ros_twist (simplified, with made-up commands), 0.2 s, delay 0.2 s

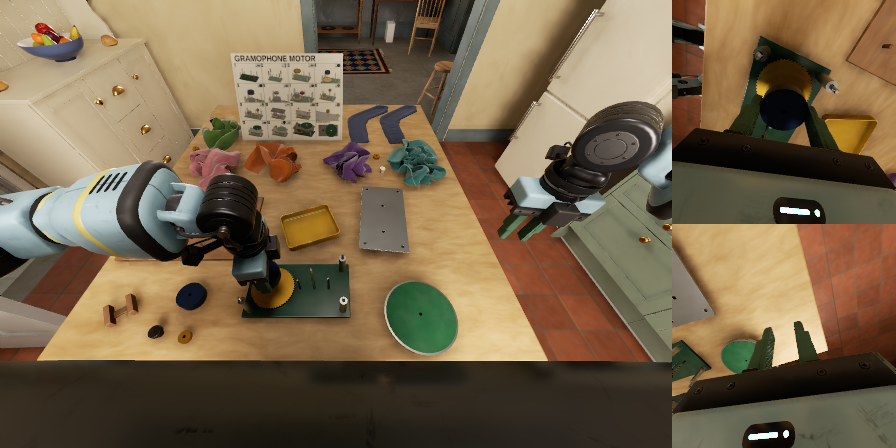R 442 -359 165, 0 0 -100, -16 -99 0, 28. L 386 149 94, 1 1 -100, 99 17 1, 59. Base. Head 0 52. Camera 177 0 531, 62 0 -79, 0 -100 0

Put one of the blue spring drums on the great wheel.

right_twist: {linear: {x: 0.000, y: 0.000, z: 0.000}, angular: {x: 0.00, y: 0.00, z: 0.00}}
right_gripper: {position: 0.028}
left_twist: {linear: {x: 0.001, y: 0.001, z: -0.121}, angular: {x: 0.00, y: 0.00, z: 0.00}}
left_gripper: {position: 0.053}
cmd_vel: {linear: {x: 0.000, y: 0.000}, angular: {z: 0.00}}
head: {pan: 0.00, tilt: 0.00}
